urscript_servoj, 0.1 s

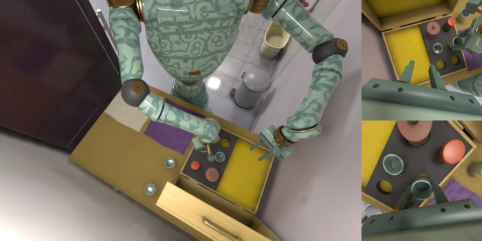R joints 82 3 -113 70 -119 71 -142, 480 3 73, 8 2 -100, 25 -97 0, 47. L joints 76 43 -81 85 108 -75 -5, 556 192 200, 18 -36 -91, -90 -44 -1, 38. Torso joints 410. Base. Camera 656 -112 880, -38 2 -93, 12 99 -2
servoj([1.4231, 0.0571, -1.9785, 1.2203, -2.0685, 1.2468, -2.4812]) # right
rq_move(145) # right
servoj([1.3328, 0.7521, -1.4173, 1.4750, 1.8924, -1.3037, -0.0908]) # left
rq_move(167) # left
set_torso([0.410])
set_base([0.000, 0.000, 0.0000])

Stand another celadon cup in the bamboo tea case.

servoj([1.4123, 0.0553, -1.9817, 1.2110, -2.0722, 1.2377, -2.4801]) # right
rq_move(163) # right
set_base([0.000, 0.000, -0.0002])
